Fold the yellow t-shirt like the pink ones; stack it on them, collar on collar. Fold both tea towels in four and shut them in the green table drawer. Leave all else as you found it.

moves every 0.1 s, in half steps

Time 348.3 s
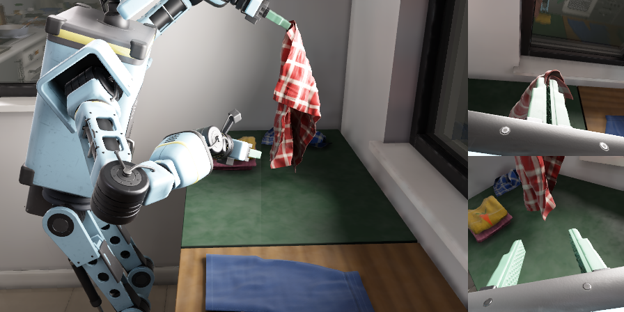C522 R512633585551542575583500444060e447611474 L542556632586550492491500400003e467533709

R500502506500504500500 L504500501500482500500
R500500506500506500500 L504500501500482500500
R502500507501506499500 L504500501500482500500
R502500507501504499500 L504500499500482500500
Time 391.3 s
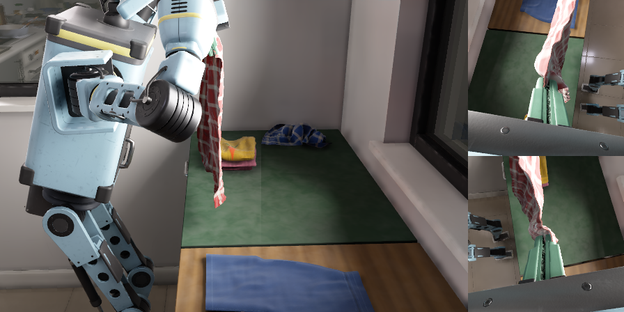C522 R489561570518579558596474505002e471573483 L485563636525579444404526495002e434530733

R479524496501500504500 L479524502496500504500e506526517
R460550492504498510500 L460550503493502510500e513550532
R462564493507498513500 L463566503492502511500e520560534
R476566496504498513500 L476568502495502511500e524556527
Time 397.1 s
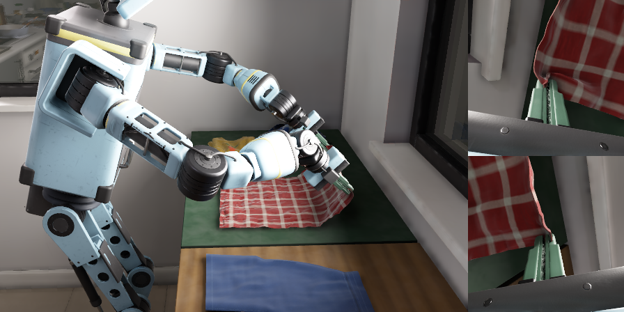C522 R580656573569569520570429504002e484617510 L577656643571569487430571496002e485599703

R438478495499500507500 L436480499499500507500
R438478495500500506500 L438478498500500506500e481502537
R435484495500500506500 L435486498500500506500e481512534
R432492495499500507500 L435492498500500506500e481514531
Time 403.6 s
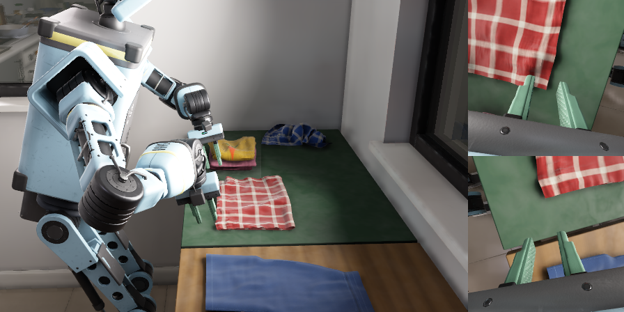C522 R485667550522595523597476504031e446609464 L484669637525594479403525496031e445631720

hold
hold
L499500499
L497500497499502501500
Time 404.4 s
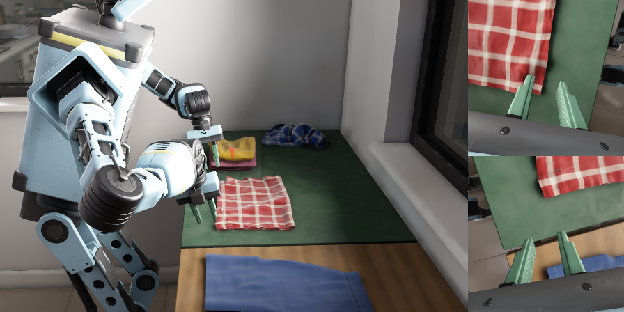C522 R485667550522595523597476504031e446609464 L482669634520594472402521502031e444631720

L478498476487514507500
L474494472485516510500e499494507
L471492469482518510500e500490508
L470488468479518510500e497492509
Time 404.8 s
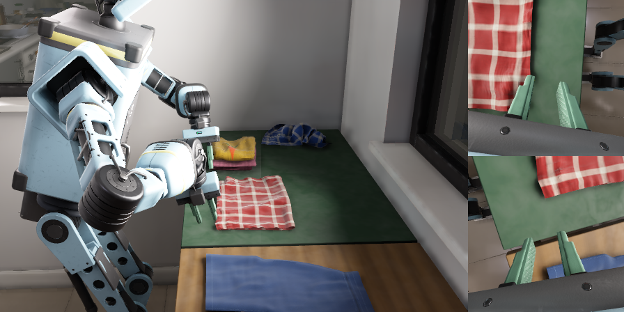C522 R485667550522595523597476504031e446609464 L476667628509591459402515512031e444630721

L468484464475520512500e496496507
L466478461472520512500e496496507
L466472461469518512500e496494507
L467466459466518512500e493494507
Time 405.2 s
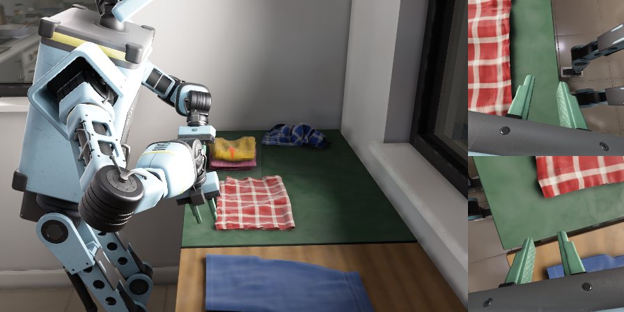C522 R485667550522595523597476504031e446609464 L469662620494580441403510523031e443629723

L470458459463516512500e493494507
L473452462462512510500e493492507
L477446464459510510500e493492510
L484438465458506509500e494492509
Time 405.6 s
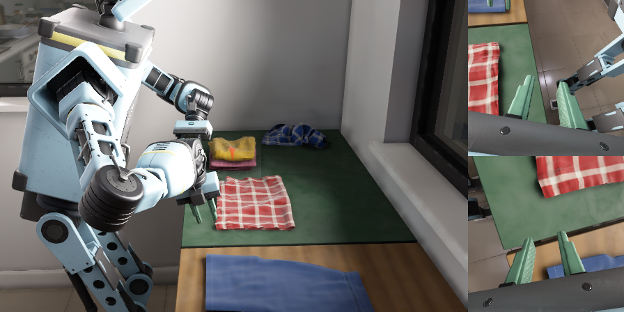C522 R485667550522595523597476504031e446609464 L463651611483559421405510529031e442628725

L492432468455502509500e492492509
L502426472455496509500e492492509
L514424477455490509500e492492509
L525426483456486508500e492494509
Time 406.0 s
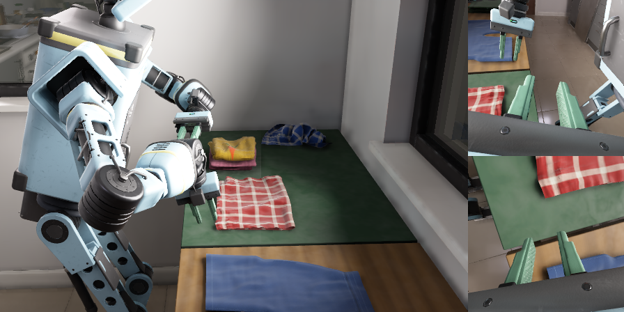C522 R485667550522595523597476504031e446609464 L465635606484529406403513521031e440626727

L539426491458480506500e492492509
L551430499461474509500e490492510
L562438508466468509500e490492510
L572446515469464509500e490492510
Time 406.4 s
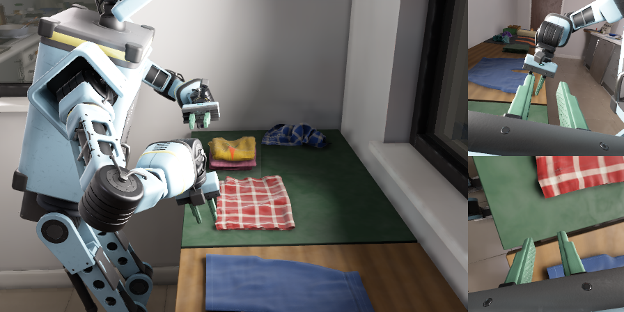C522 R485667550522595523597476504031e446609464 L477621606503502400401510497031e439624729

L581456523473460510500e490490510
L588472533482456513500e490490510
L590486540489454514500e490492510
L590502548493452516500e490492510
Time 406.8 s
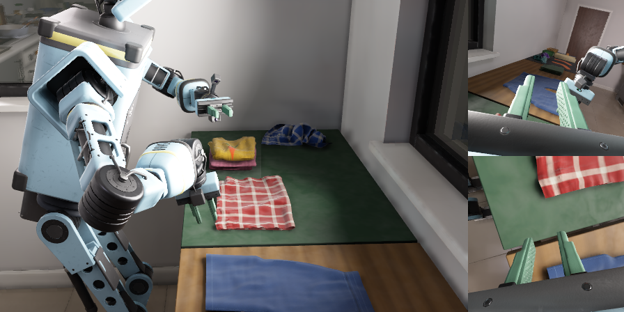C522 R485668550522595523597476504031e446609464 L496616614536492407407498464031e437622731

L586516555500452517500e490490510
L580528561509454517500e490488510
L575534570517454514500e489486511
L565542574526458514500e489484511
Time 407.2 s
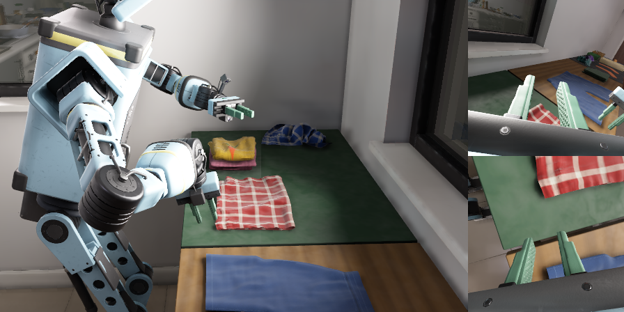C522 R485667550522595523597476504031e446609464 L513622628565505425425493434031e435619733

L553548580536462515500e489482511
L538550581543468514500e489480514
L522550580547474515500e489480514
L510548576550482518500e490480513
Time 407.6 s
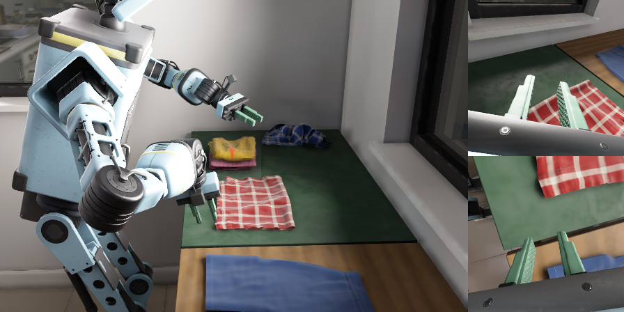C522 R485667550522595523597476504031e446609464 L520633645578534447441510420031e432615736

L495546571550490521500e490480510
L481550568550496523500e489482511
L470548563548502525500e490482510
L461542557546510528500e490482510
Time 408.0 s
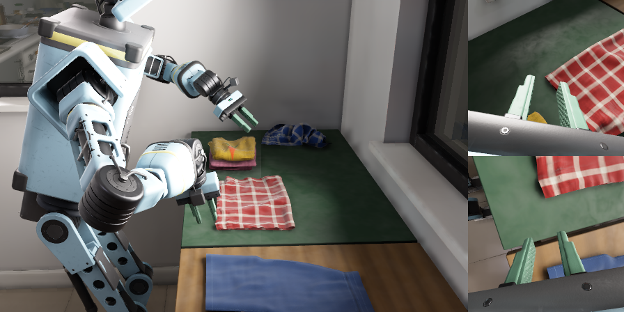C522 R485667550522595523597476504031e446609464 L515643659570563465438528427031e430610739

L454536550541514529500e492482509
L447534546539518529500e492482509
L443526542536522529500e492484509
L441520538530524529500e493484507
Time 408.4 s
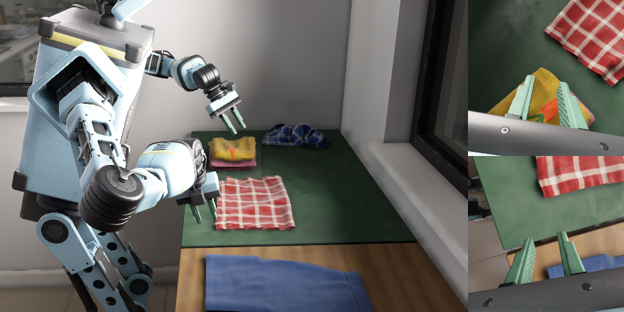C522 R485667550522595523597476504031e446609464 L504650669549584477422531445031e428606741

L440516533527526529500e492486506
L440510531523526528500e493486504
L441506526519526527500e493488504
L445504522517526525500
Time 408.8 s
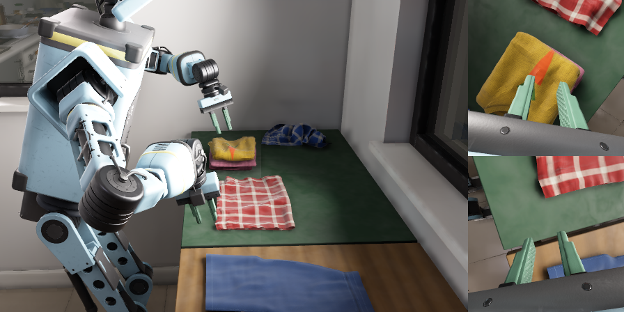C522 R485668550522595523597476504031e446609464 L491652675527595484408521467031e426603742

L449500521514526522500
L452498518512524522500
L458496515509520520500
L462496513506518517500e494498500
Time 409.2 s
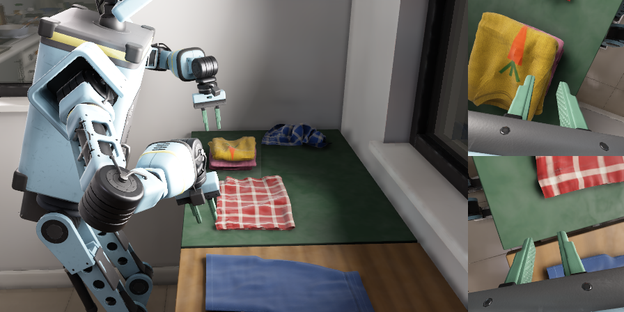C522 R485667550522595523597476504031e446609464 L481651679510599489402509484031e425600743

L469496512506516514500
L475496509504514513500
L483496506503510508500
L489496506500506506500
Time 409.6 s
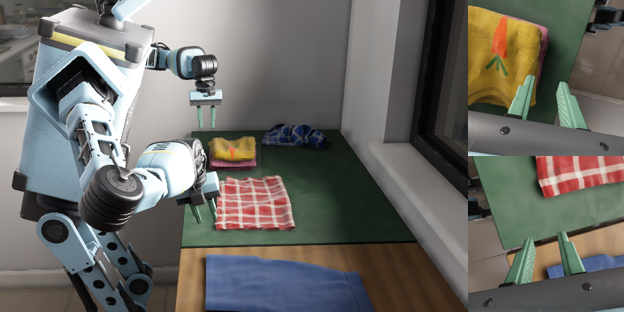C522 R485667550522595523597476504031e446609464 L476650681502600491400501494031e424600743

L493498502500504503500
L497500500
hold
hold
L482508527499500501500
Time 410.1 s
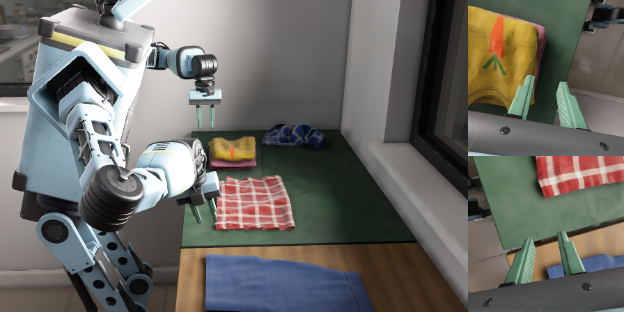C522 R485667550522595523597476504031e446609464 L475650681501600491400500495031e424599744

L463516553499500504503
L453520563497498506500
L450522560496498504503
L451526556496500504500
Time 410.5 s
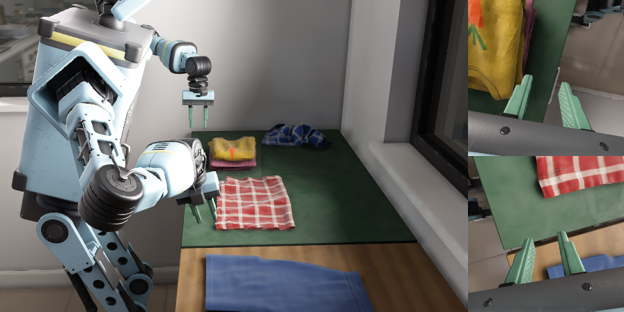C522 R485667550522595523597476504031e446609464 L466654693497599489400497494037e410580747

L450530552496500504503
L447536546497500506500
L443540542496500504500
L442546533499498496500
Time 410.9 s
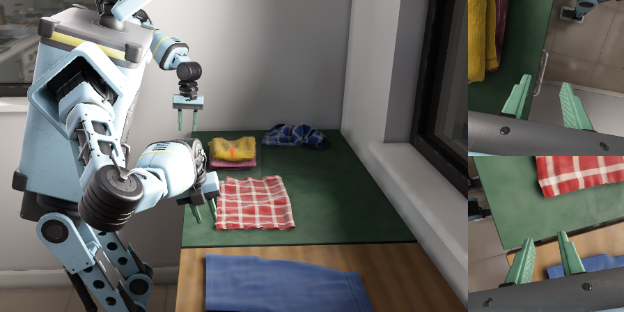C522 R485667550522595523597476504031e446609464 L455662703494599486400493495040e404564745

L445548528503498486505
L447550521505500480500
L452550518507500479503
L455550515504500479500
